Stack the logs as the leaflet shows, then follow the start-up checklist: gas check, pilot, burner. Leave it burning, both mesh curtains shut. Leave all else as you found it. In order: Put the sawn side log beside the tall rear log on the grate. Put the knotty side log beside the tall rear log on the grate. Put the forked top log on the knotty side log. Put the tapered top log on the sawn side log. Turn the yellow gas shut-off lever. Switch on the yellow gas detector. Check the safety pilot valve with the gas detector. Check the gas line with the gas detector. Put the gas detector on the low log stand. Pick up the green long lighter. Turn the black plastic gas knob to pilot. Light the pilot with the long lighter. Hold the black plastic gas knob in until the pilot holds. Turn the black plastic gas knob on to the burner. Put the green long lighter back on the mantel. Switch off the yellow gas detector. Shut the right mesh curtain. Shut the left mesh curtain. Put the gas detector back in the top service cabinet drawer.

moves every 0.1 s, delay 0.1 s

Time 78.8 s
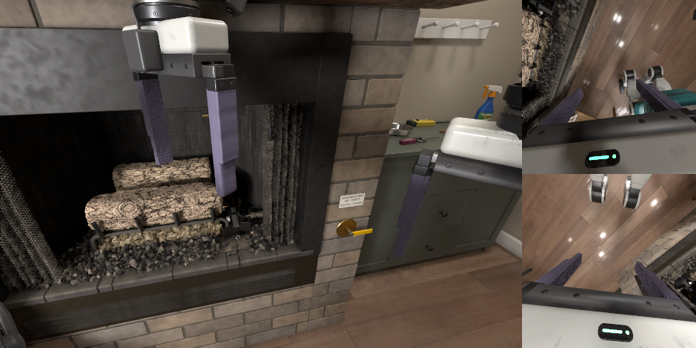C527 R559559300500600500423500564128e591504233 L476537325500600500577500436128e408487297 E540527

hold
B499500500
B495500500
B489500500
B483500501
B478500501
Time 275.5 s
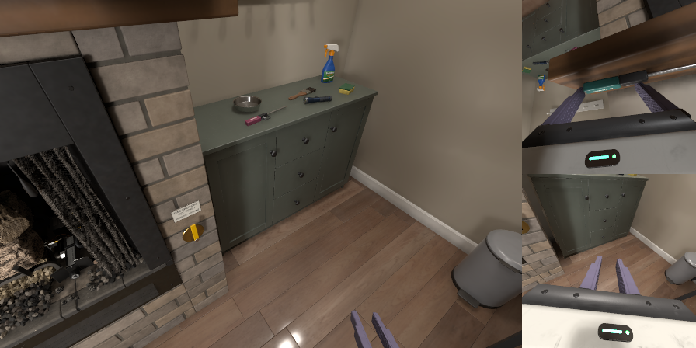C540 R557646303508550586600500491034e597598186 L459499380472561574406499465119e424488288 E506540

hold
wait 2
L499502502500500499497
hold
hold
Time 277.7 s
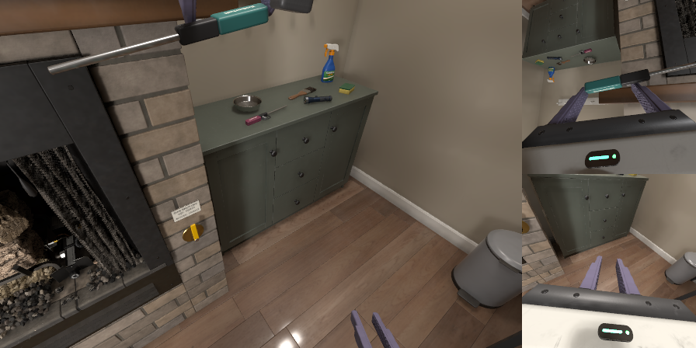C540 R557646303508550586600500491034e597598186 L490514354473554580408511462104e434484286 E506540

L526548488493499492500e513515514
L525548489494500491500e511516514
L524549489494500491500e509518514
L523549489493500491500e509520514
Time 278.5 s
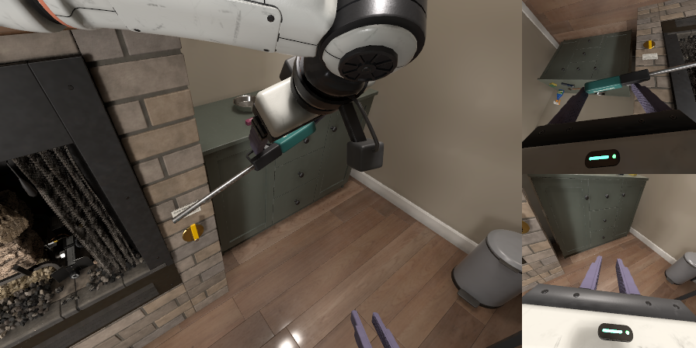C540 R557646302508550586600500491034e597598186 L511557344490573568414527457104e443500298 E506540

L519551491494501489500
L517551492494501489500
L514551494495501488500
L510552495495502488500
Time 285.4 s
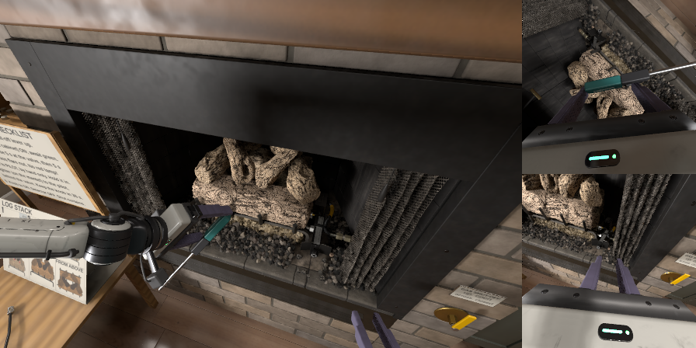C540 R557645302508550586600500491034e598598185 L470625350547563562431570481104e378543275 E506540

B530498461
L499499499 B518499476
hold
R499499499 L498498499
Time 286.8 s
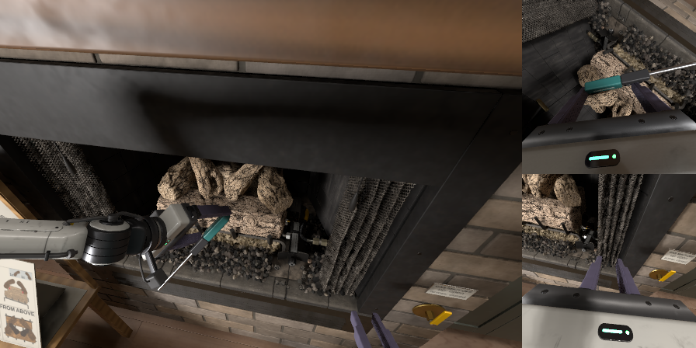C540 R557646303508550586600500491034e597598186 L469625350547563562431570481104e380544281 E506540

R500520500e500520500 L500521500e500520500
R500525500e499522500 L500525500e501524500
R500526500e498522500 L500526500e501524500
R500523500e499521500 L500522500e500522500
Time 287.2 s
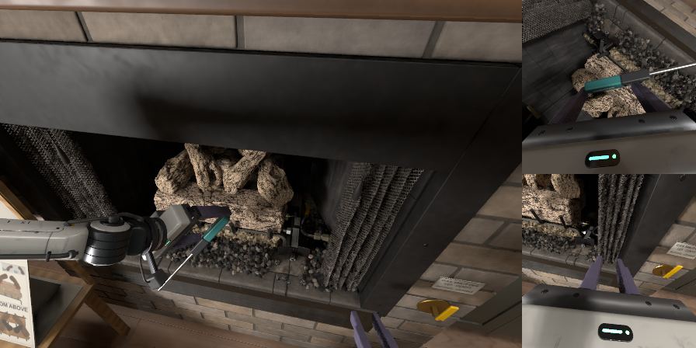C540 R557647303508550586600500491034e597598186 L469626350547563562431570481104e380544281 E506540

R500520500e500520500 L500519500e500520500
R500520500e500520500 L500520499e500520500
R500519500e501520500 L500519500e500519500
R500520500e501520500 L500520500e500520500
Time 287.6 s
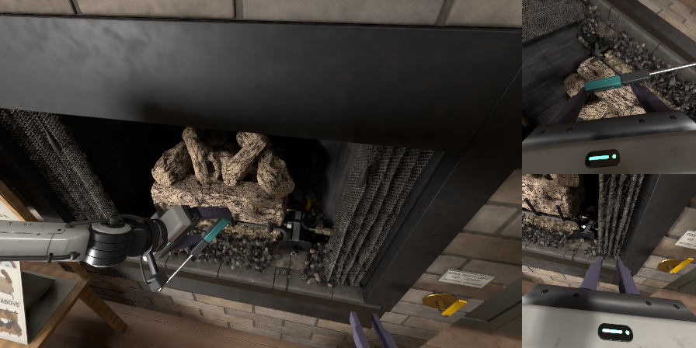C540 R557647303508550586600500491034e596598186 L469627350547563562431570481104e380545281 E506540

R500521500e500520500 L500520500e500520500
R500520500e500520500 L500519500e500520500
R500519500e500520500 L500519500e500520500
R500520500e500520500 L500520500e500520500
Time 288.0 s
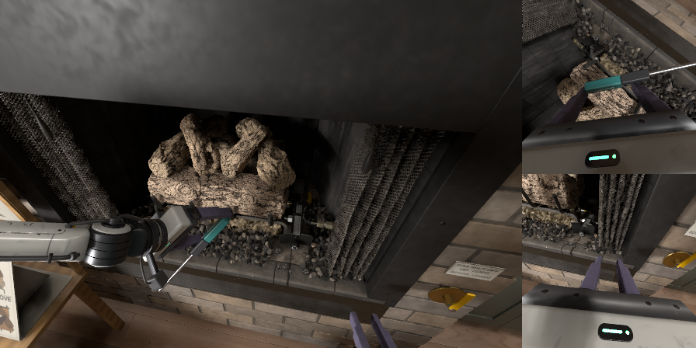C540 R557647303508550586600500491034e596598186 L469627350547563562431570481104e380545281 E506540

R500520500e500520500 L500520500e500520500
R500519500e501520500 L500519500e500519500
R500520500e500520500 L500520500e500520500
R500520500e500520500 L500520500e500520500
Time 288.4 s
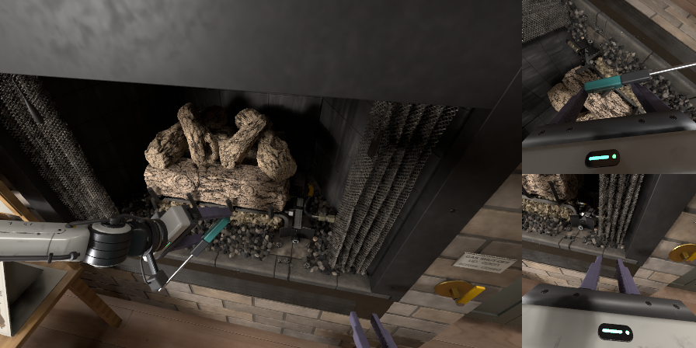C540 R557647303508550586600500491034e596599186 L469627350547563562431570481104e380546281 E506540

R500520500e500520500 L500520500e500520500
R501519500e501520500 L500519499e500519500
R501516499e502519500 L500516499e499517499
R500511499e502516500 L500510500e499513499
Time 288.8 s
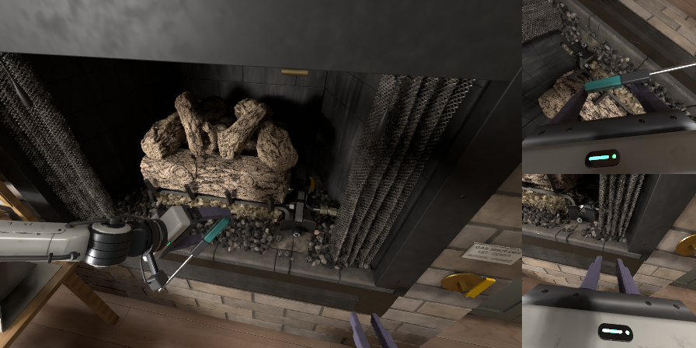C540 R557647303508550586600500491034e597599186 L470626350547563562431570481104e380545281 E506540

R499505500 L500505500
hold
hold
hold
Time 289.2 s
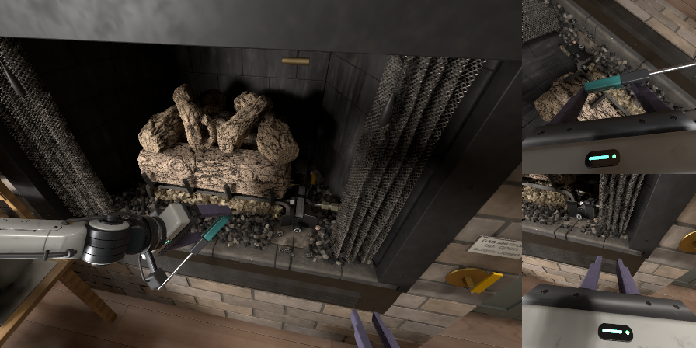C540 R557645303508550586600500491034e597598186 L469625350547563562431570481104e380543280 E506540

hold
R492499511501501504500
R483498523501502508500
R477496533501502510500
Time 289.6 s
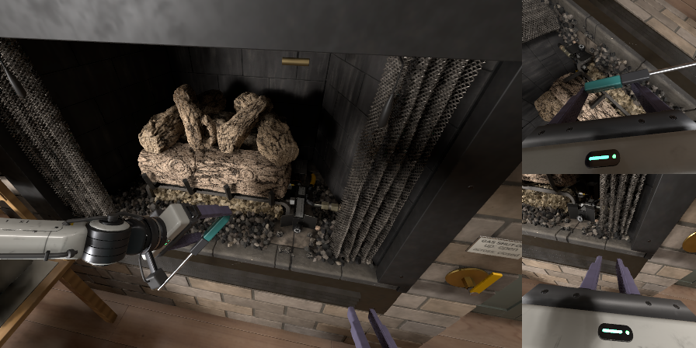C540 R555645306507550586599504490034e596599187 L470625350547563562431570481104e380544281 E506540

R474495538502502510500
R472493541502502509500
R472493542502501507500
R474493543502500505500
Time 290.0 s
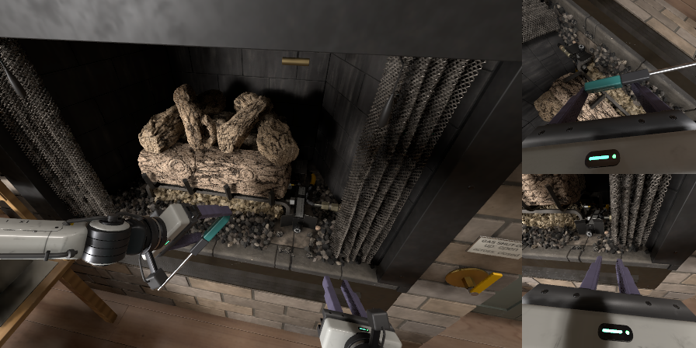C540 R541642325503548588597519487034e583611205 L470625350547563562431570481104e380544281 E506540

R475493543502500504500
R477495543501500504500
R478498544500501504500e475506539
R482504544500502505500e473503537
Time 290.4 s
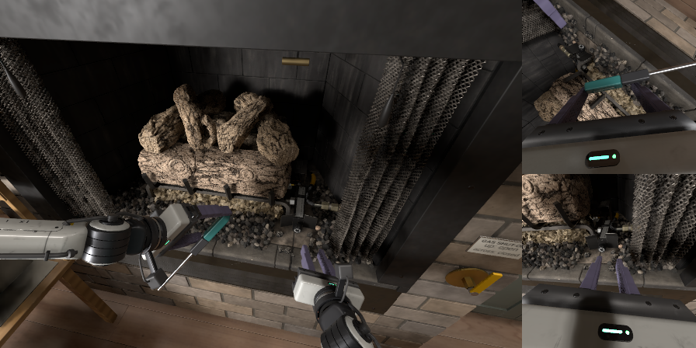C540 R532640342501546589596525486034e576615218 L470625350547563562431570481104e380544281 E506540

R487510541499503505500e476500535
R494513533499502504500e484498528
R500512525499501503500
R503511518
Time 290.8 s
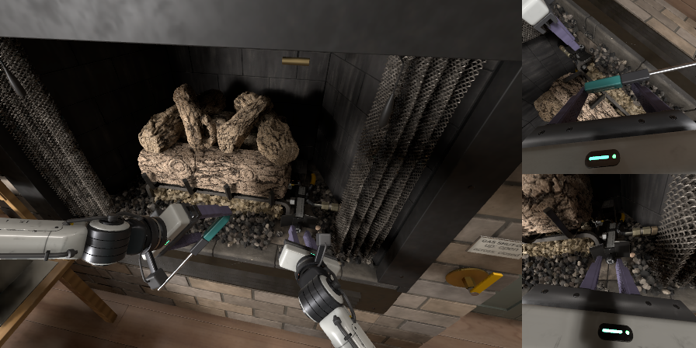C540 R527644359501547588594530483034e565615234 L470625350547563562431570481104e380544281 E506540

R502509514
R503508511
R503506510
R502504506
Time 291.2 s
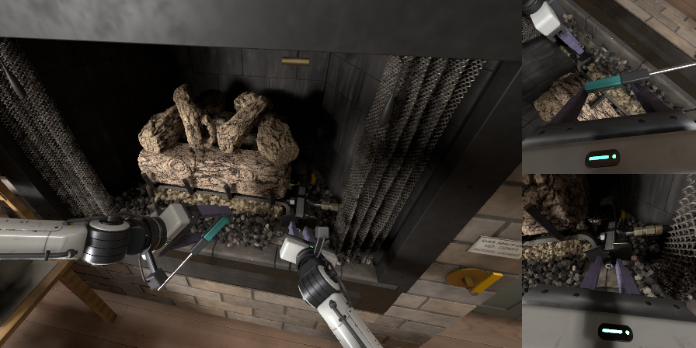C540 R528648365501548588593531482034e564614239 L470625350547563562431570481104e380544281 E506540

hold
R500500500
R500500500
R500500500500500500466
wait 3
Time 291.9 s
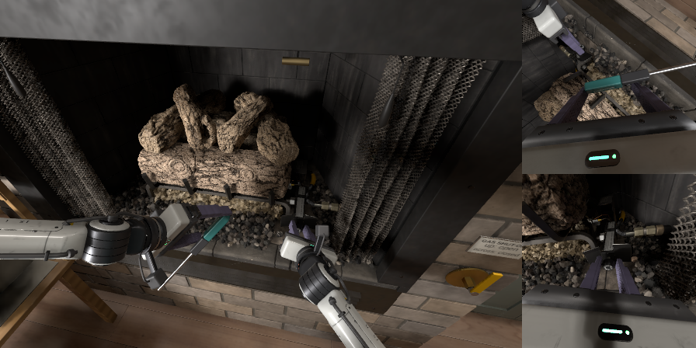C540 R529649366501548588593531483034e564613241 L470625350547563562431570481104e380544281 E506540

hold
hold
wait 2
R500500500500500499500
R500500500499500495500
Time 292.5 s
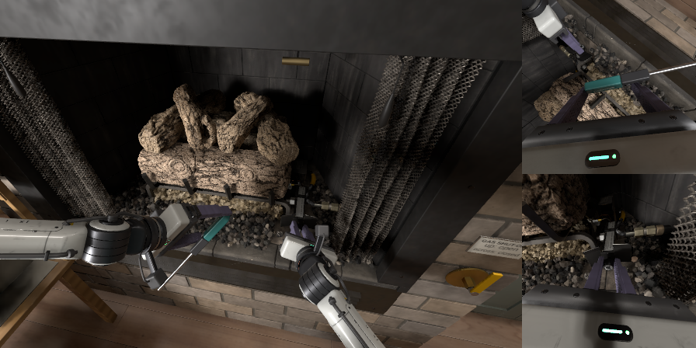C540 R528649366501548588593531483025e564613241 L470625350547563562431570481104e380544281 E506540

R500500500498500491500
R500500500498500487500
R499500500497500484500
R499500500497500482500
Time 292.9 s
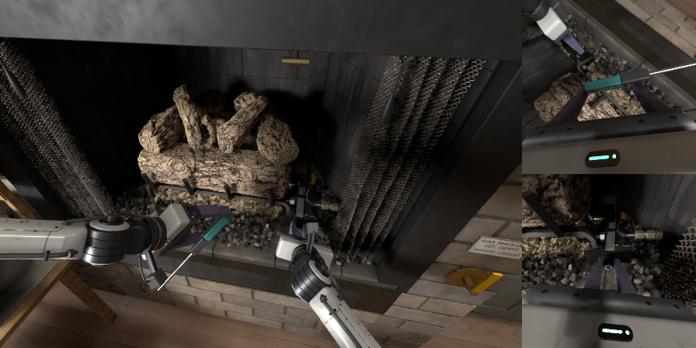C540 R528648366508549587597517482025e562613243 L470625350547563562431570481104e380544281 E506540

R499501500496500482500
R500501500496500483500
R500501500497500484500
R500501500497500483500
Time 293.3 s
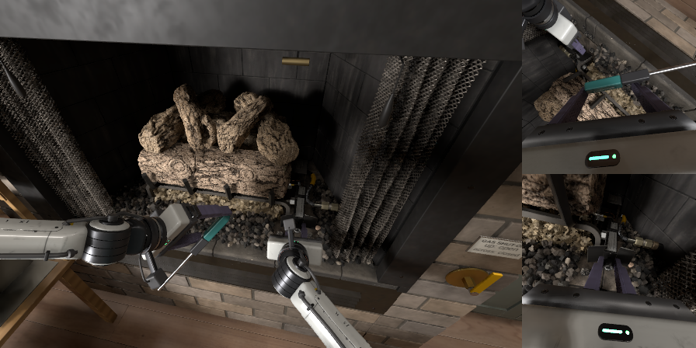C540 R528648366521550584598490482025e557611247 L470625350547563562431570481104e380544281 E506540

R500501500496500483500
R500501500496500484500
R500501500497500485500
R500501500497500487500
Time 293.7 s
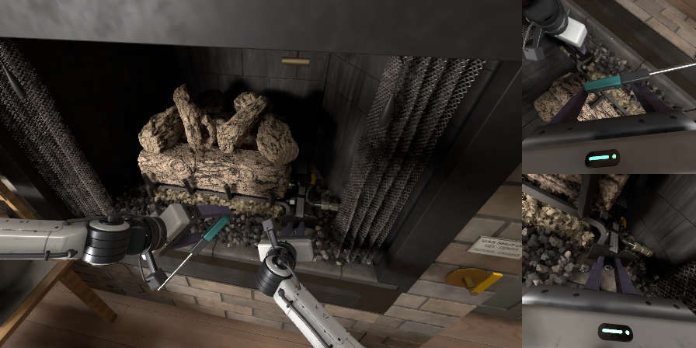C540 R527648366534546582591463483025e551608253 L470625350547563562431570481104e380544281 E506540

R501501500498501491500
R501501500499501495500
hold
hold
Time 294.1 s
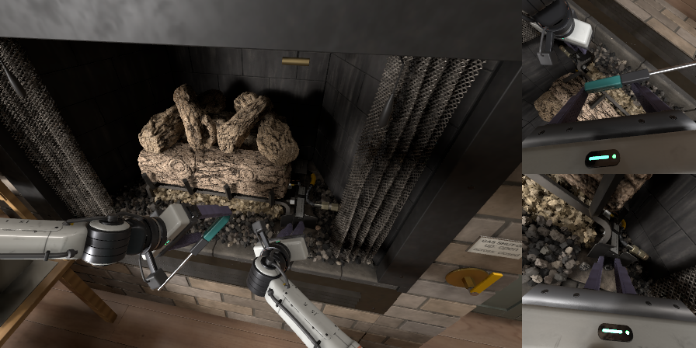C540 R527649366538544581588455484025e549607255 L470625350547563562431570481104e380544281 E506540

R501501500500501500510
R501501500500501500509
hold
R500500500
R499499500500500501500
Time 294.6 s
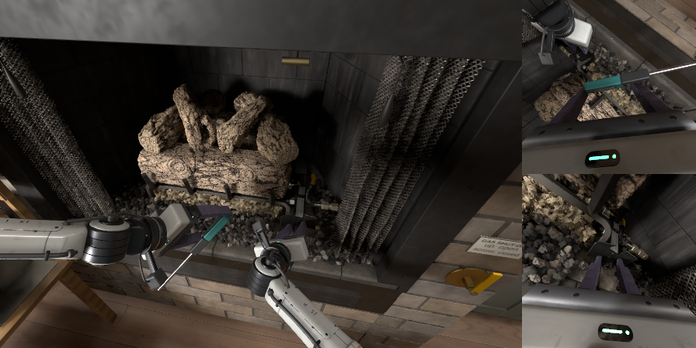C540 R528649366539544581587454483035e549607255 L470625350547563562431570481104e380544280 E506540

R499499500501500505500
R500500500502500509500
R501500500503500513500
R501500500503500516500
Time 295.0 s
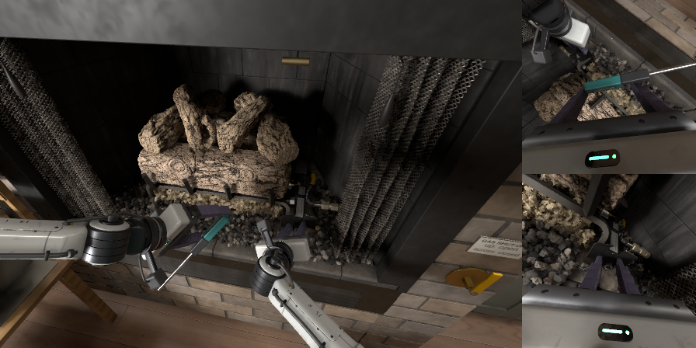C540 R527649366534546582591463482034e550608254 L470625350547563562431570481104e380544280 E506540

R501500500503500517500e510507487
R501500500503500516500
R501500500503500516500
R501499500504500517500
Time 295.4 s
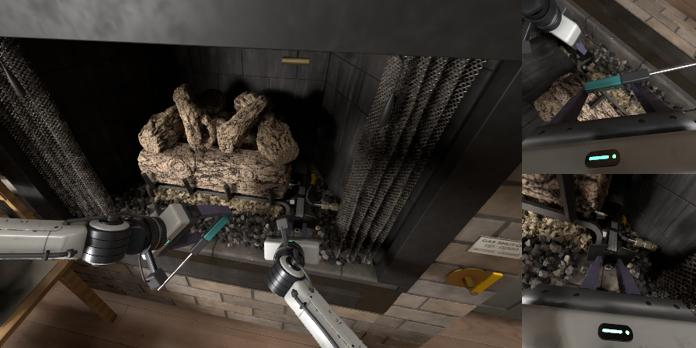C540 R528649366521550584598491481034e556611248 L470625350547563562431570481104e380544280 E506540

R501500499504500517500
R501500500503500516500
R501500500503500516500
R501500500503500515500
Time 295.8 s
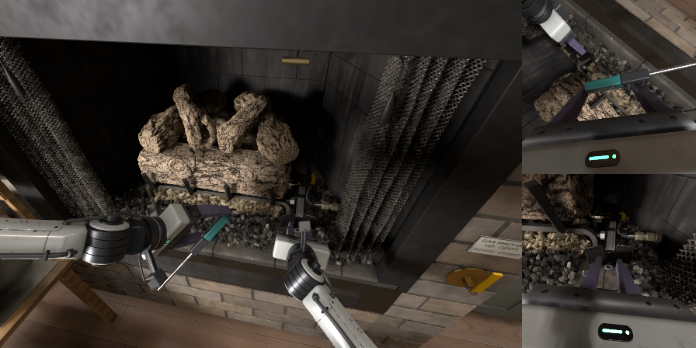C540 R528648366509550586597514481034e560613244 L470625350547563562431570481104e380543280 E506540

R500500500503500512500
R501500500502500508500
R500500500501499504500
hold
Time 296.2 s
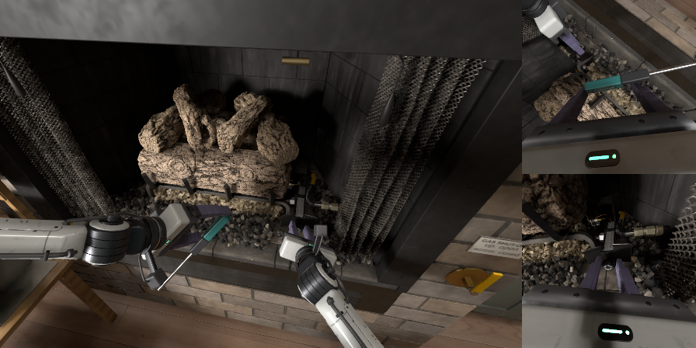C540 R529649366501548588594530482034e563613241 L470625350547563562431570481104e380543280 E506540

R500500500500500500500
hold
R500500500500500500466
hold
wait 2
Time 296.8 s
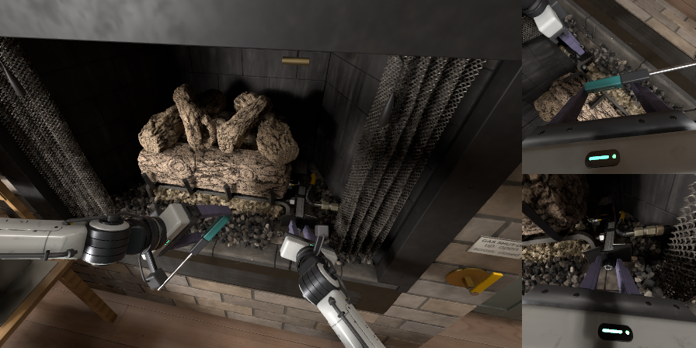C540 R528648366501547588594531483026e564613241 L470625350547563562431570481104e380543280 E506540

hold
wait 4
R500500500499500496500
R500500500498500491500
R500500500497500486500
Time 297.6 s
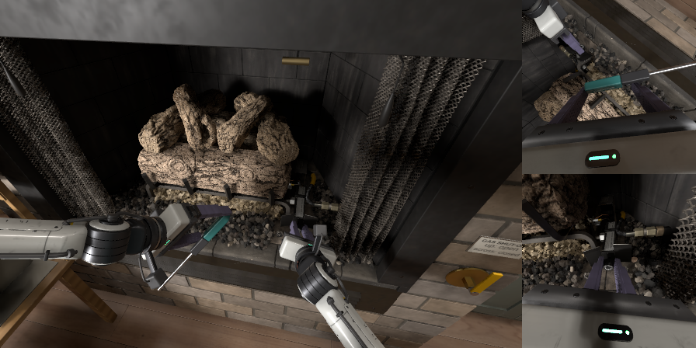C540 R528648366503548588595527482025e564613241 L470625350547563562431570481104e380544281 E506540

R499500500497500484500
R499500500497500483500
R499501500496500483500
R500501500496500483500
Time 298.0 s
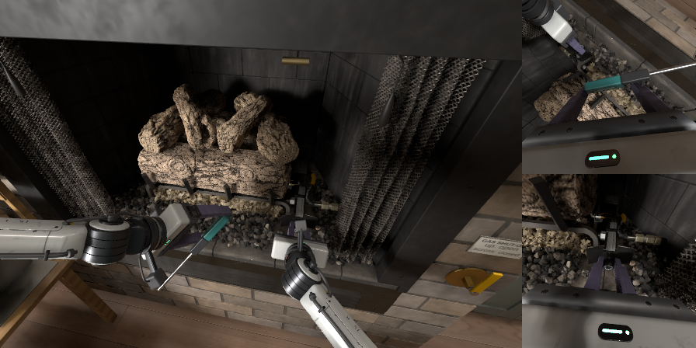C540 R528648366514550586598503482025e560612245 L470625350547563562431570481104e380543281 E506540

R500501500497500483500e485496508
R500501500497500483500
R500501500496501483500
R500501500496501484500
